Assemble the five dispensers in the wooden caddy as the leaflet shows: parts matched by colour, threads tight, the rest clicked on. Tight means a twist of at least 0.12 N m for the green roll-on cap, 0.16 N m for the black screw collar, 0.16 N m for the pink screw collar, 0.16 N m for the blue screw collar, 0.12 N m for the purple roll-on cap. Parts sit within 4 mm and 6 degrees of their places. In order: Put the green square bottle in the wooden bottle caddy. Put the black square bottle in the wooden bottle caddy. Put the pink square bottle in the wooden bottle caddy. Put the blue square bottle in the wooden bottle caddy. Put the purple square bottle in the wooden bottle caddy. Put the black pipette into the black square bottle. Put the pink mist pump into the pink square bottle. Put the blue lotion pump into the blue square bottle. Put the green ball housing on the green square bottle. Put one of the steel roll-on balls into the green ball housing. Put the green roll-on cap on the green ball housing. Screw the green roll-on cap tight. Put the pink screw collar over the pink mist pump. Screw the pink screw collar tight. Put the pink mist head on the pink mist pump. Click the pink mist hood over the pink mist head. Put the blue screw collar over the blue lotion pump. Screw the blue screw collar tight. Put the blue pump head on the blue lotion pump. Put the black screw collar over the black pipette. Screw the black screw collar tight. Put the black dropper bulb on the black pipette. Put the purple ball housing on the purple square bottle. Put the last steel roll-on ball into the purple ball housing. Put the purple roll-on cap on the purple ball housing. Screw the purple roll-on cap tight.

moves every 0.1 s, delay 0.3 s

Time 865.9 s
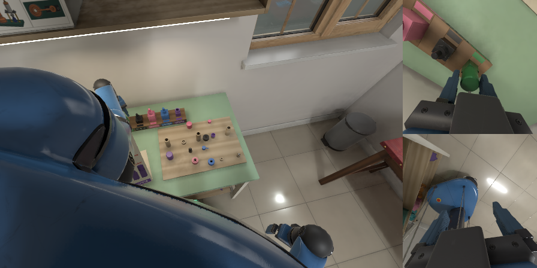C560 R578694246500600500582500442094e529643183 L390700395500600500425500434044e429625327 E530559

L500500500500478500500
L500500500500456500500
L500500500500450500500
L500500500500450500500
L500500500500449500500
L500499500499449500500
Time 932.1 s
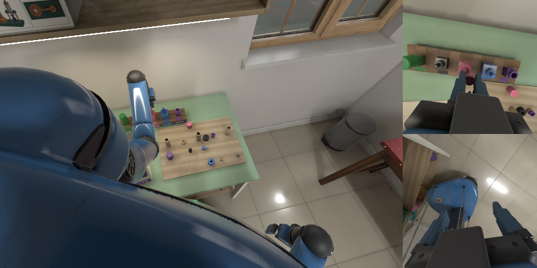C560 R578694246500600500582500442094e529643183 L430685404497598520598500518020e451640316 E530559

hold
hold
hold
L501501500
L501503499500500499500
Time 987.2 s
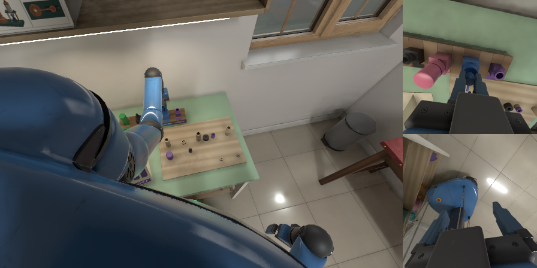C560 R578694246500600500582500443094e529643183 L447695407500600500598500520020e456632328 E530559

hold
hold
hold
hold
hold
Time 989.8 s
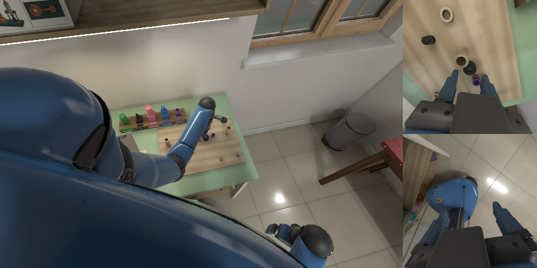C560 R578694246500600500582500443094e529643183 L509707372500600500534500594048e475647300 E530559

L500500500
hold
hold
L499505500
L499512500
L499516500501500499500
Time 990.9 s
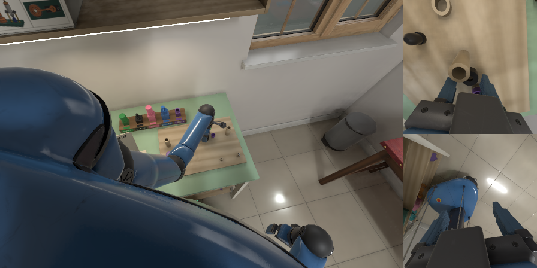C560 R578694246500600500582500443094e529643183 L509718372500600500531500595048e475647300 E530559

hold
L500500500
L500500500500500500481
hold
hold
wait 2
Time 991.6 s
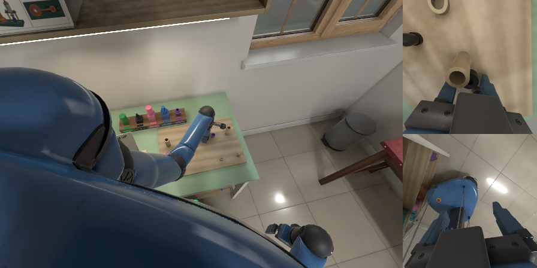C560 R578694246500600500582500442094e529643183 L509720372500600500531500595048e476647301 E530559

hold
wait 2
L500490499500500500490
L500478499
L499465500500497500500
L496455501500494500500
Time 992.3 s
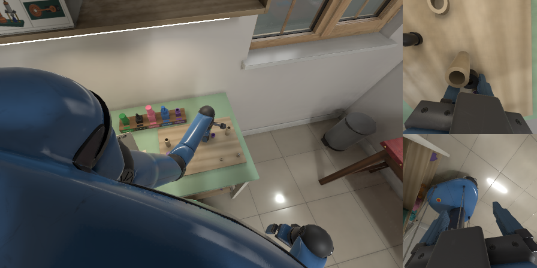C560 R578694246500600500582500443094e529643183 L509720372500600500531500595035e476647301 E530559

L487453503499489500500
L476457505499483500500
L464466507499479501500
L454476507499477501500
L449486506500475501500
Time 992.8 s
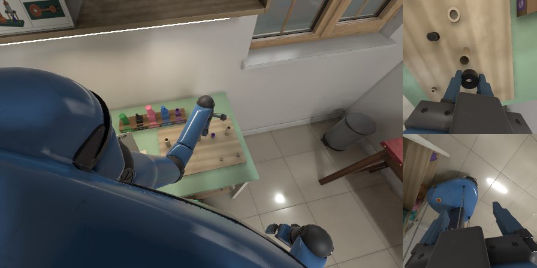C560 R578694246500600500582500443094e529643183 L506700373501600501522499598035e474648300 E530559

L447493504500474501500
L447497503500473500500
L447500503500473500500
L447502503500472501500
L447503504500472501500
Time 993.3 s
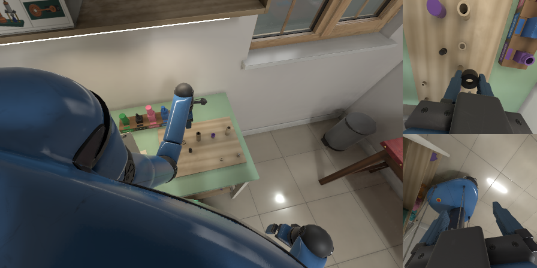C560 R578694246500600500582500442094e529643183 L482688376500600500478500597035e467648300 E530559

L447503506500472501500
L447503508500472501500
L448502511500473501500
L449502514500474501500
L450502519500475501500
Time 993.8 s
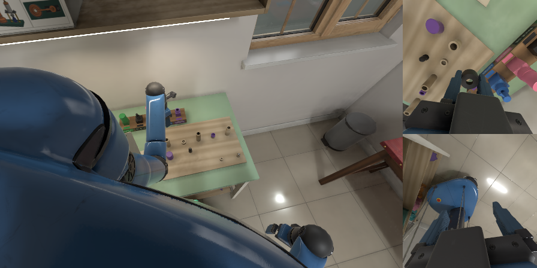C560 R578694246500600500582500442094e529643183 L452689378501600500431500572035e459648301 E530559

L452502522500477500500
L457502526500479500500
L462503528500482501500
L470503525501486501500
L480503520501491501500
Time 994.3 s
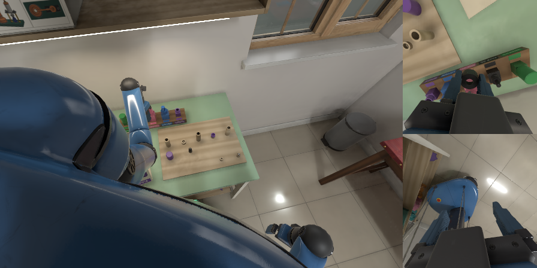C560 R578694246500600500582500443094e529643183 L424691387501600500405501530035e448642312 E530559

L489504513501495501500
L495503506
L499502502500499500500
hold
hold
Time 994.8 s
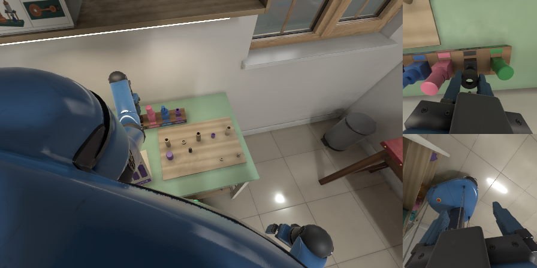C560 R578694246500600500582500442094e529643183 L409693399500600500400500507035e439631325 E530559

hold
L500501500
L500503500
L500504500
L500505500
L500505500
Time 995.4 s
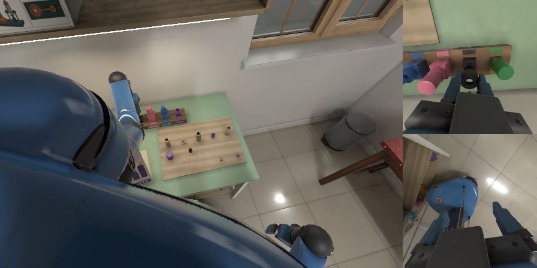C560 R578694246500600500582500443094e529643183 L409694399500600500400500506035e439631326 E530559

L500505499
L500505500
L500505500
L500505500
L500506499
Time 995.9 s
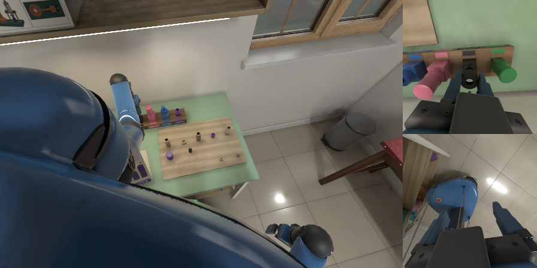C560 R578694246500600500582500443094e529643183 L409697399500600500400500506035e439631326 E530559

L500505500
L500505500
L501505500
L501505500
L500505500
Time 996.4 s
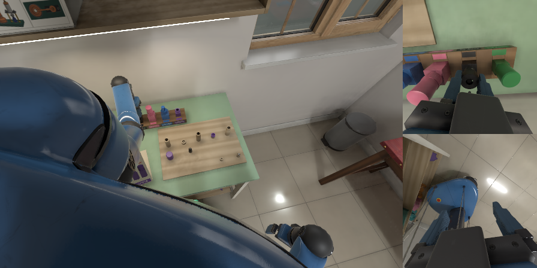C560 R578694246500600500582500443094e529643183 L409700399500600500400500506035e439630326 E530559

L500505500
L500505500
L500504499
L500502499
hold
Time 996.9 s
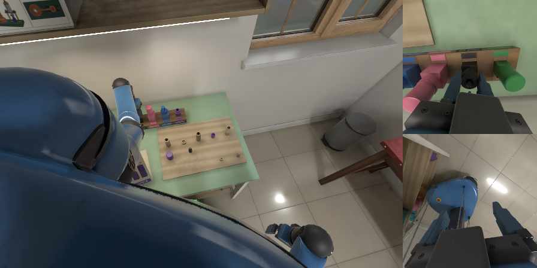C560 R578694246500600500582500443094e529643183 L409703399500600500400500506035e439630327 E530559

hold
L500501500500522500500
L500501500500545500500
L500501500500552500500
L500501500500552500500
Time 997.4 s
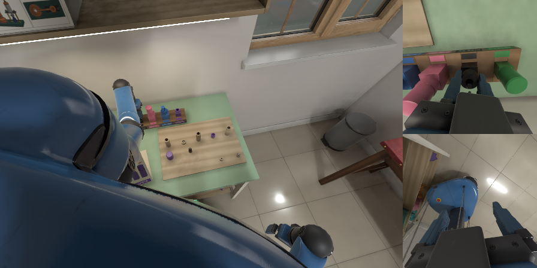C560 R578694246500600500582500443094e529643183 L409704399500600500400500506035e439630327 E530559

L500501500500552499500
L500501500500552499500
L500501501500553500500
L500501501500553500500
L500501500500552499500
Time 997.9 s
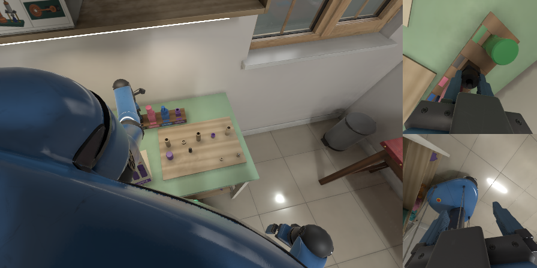C560 R578694246500600500582500443094e529643183 L409704399500600500445500584035e438630327 E530559

L500501500500552499500
L500501500500552499500
L501501500500553499500
L501501500500553499500
L501501500500552499500
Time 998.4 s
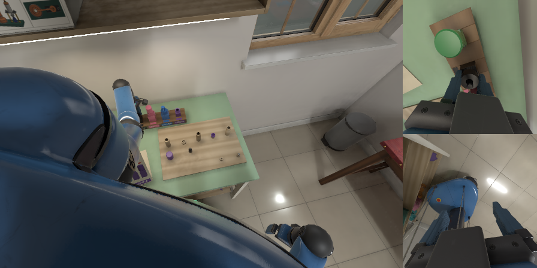C560 R578694246500600500582500443094e529643183 L409704400500600500542500591035e438629327 E530559

L501501500500552499500
L501501500500552499500
L501501500500553499500
L501501500500553499500
L501501500500552499500
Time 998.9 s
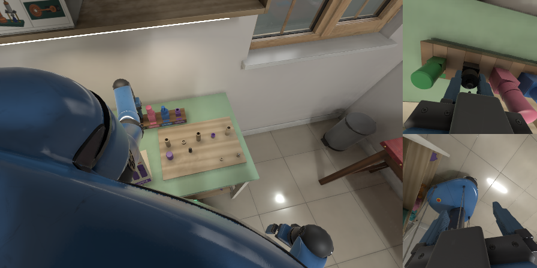C560 R578694246500600500582500443094e529643183 L409704400500600500599500514035e438629328 E530559

L501501500500552499500
L500501500500553499500
L500501500500553499500
L500501499500552499500
L500501499500552500500
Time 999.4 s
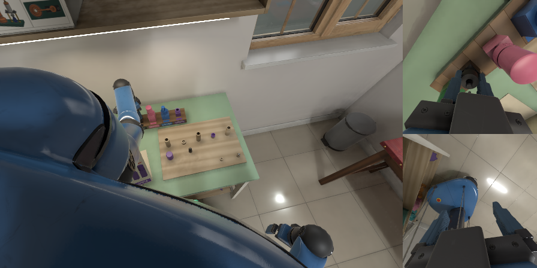C560 R578694246500600500582500443094e529643183 L409704400500600500565500424035e439629328 E530559

L500501500500553500500
L500501500500552499500
L500501500500551499500
L500501500500548500515
L500501500500530500509
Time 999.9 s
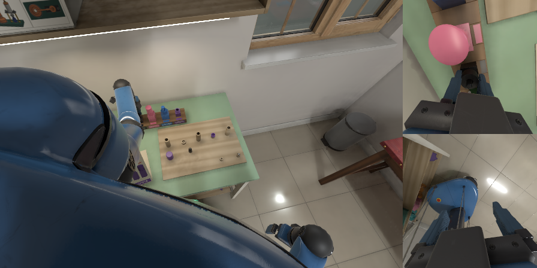C560 R578694246500600500582500442094e529643183 L409704400499600500470500405035e439630327 E530559

L500501500500511500500
hold
hold
hold
hold
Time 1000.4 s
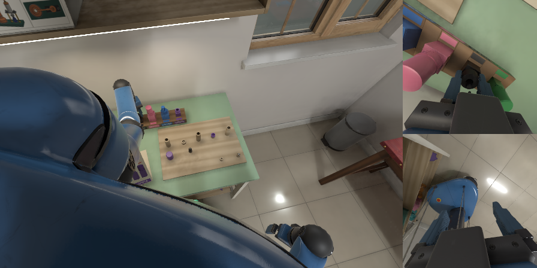C560 R578694246500600500582500442094e529643183 L409704400500600500417500444038e439630327 E530559

hold
hold
L500499500500478500500
L500499500500457500500
L500500500500450500500
L500500499500449500500
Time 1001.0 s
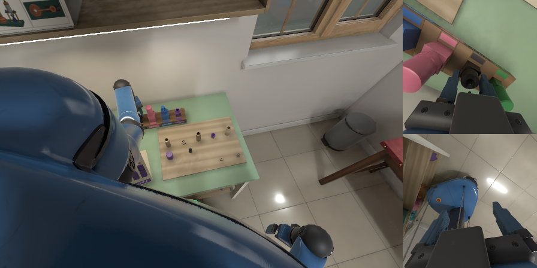C560 R578694246500600500582500443094e529643183 L409705399499600500420500440044e439630327 E530559

L500500499500449500500
L500500500500449500500
L500499500499449501500
L500499500499449501500
L500500500500450500500
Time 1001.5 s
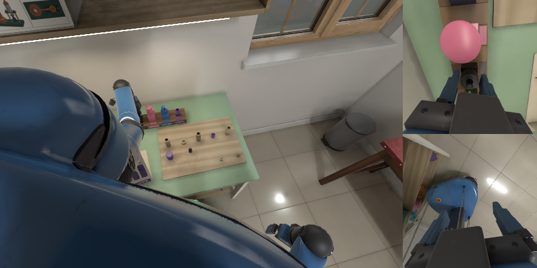C560 R578694246500600500582500443094e529643183 L409705399500600500503500400044e439630327 E530559

L500500500500449500500
L500500500500449500500
L500500500500450500500
L500500500500450500500
L500499500499449500500
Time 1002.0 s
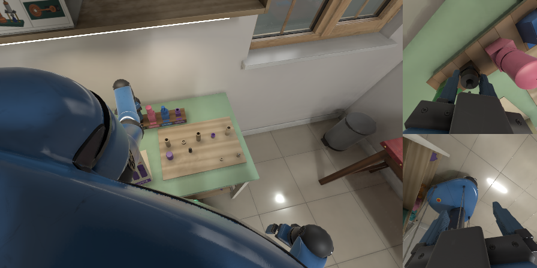C560 R578694246500600500582500443094e529643183 L409705399500600500585500447044e439630327 E530559

L500499500499449500500
L500500500500449500500
L500500500500449501500
L500500500500449501500
L501499500500449500500
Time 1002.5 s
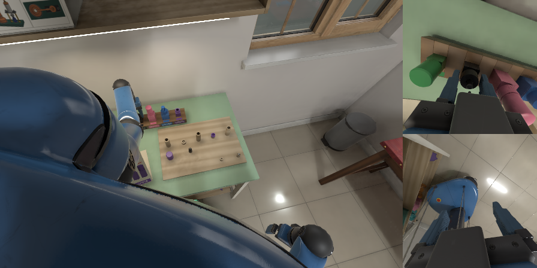C560 R578694246500600500582500443094e529643183 L409705399501600500587500549044e438629327 E530559

L501500499500450500500
L500500499500450500500
L500500500500449500500
L500499500500449500500
L500499500500449500500
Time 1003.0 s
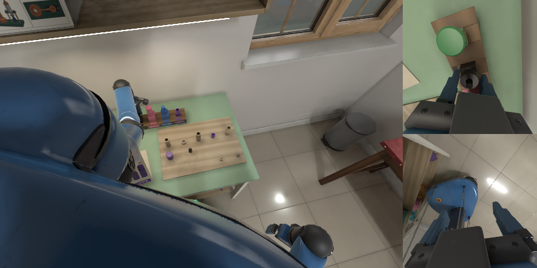C560 R578694246500600500582500443094e529643183 L409705399500600500518500598044e439630327 E530559

L500500500499449500500
L500500500499449500500
L500500500500449501500
L500500500500449501500
L500500500500450500500
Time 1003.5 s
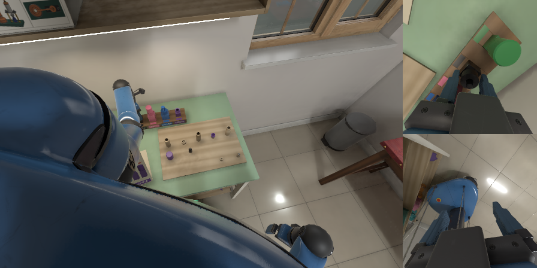C560 R578694246500600500582500443094e529643183 L409705399501600500428500570044e438630327 E530559

L500499500500454500486
L500499500500471500500
L500500500500490500500
hold
hold
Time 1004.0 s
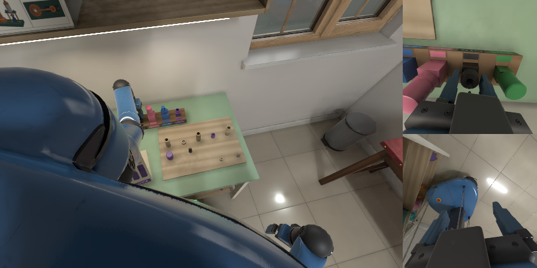C560 R578694246500600500582500443094e529643183 L409705399500600500401500484044e439630327 E530559

hold
hold
L500499500500500500492
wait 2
L500500500500521500500
L500500500500543500500
L500500500500550500500
L500500500501551500500
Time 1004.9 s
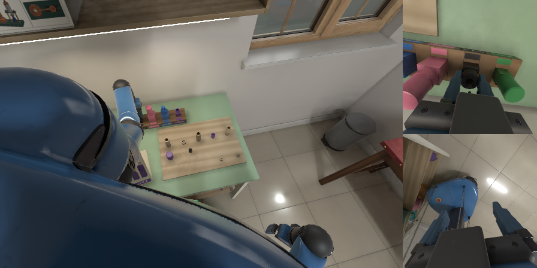C560 R578694246500600500582500442094e529643183 L409705399500600500401500483036e439630327 E530559

L500499500501551500500
L500499500500551500500
L500500500500551500500
L500500500500551499500
L500500500500551499500
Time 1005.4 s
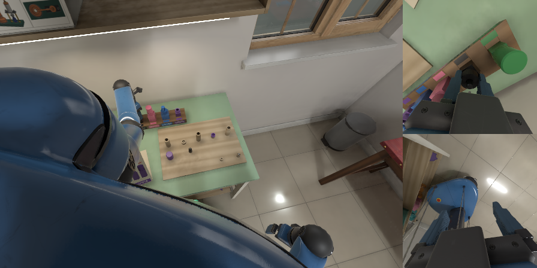C560 R578694246500600500582500443094e529643183 L409705399500600500426500567036e439630327 E530559

L500500500500551499500
L500499500501550499500
L501500500501550499500
L501500500500551500500
L501500500500552500500
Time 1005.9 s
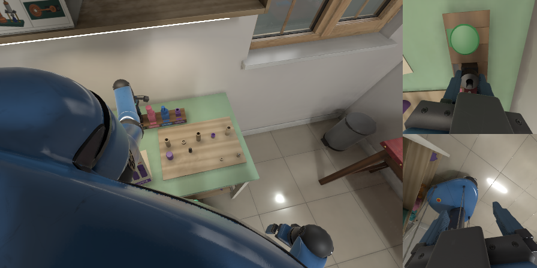C560 R578694246500600500582500443094e529643183 L409705399500600500515500599036e438629327 E530559

L500500500500551499500
L500500500500550499500
L501500500500551499500
L501500500500552500500
L501500500500551499500
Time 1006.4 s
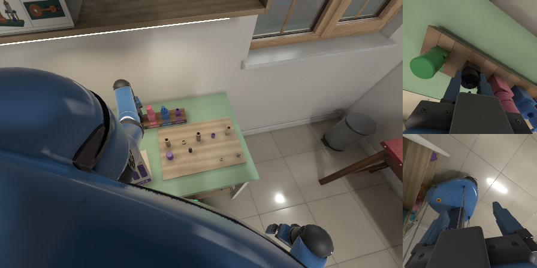C560 R578694246500600500582500442094e529643183 L409705399500600500590500543036e438629327 E530559

L500500500500550499500
L500500500501551499500
L500500499501551499500
L500499500500551500500
L500499500500551500500
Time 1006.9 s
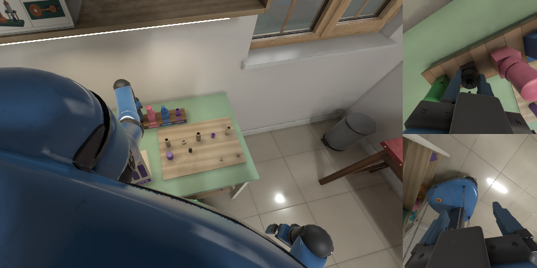C560 R578694246500600500582500443094e529643183 L409705400500600499587500450036e438629328 E530559

L501500500500551500500
L500500499500551499500
L500500499500551499500
L500500500500550500500
L500499500500550500500
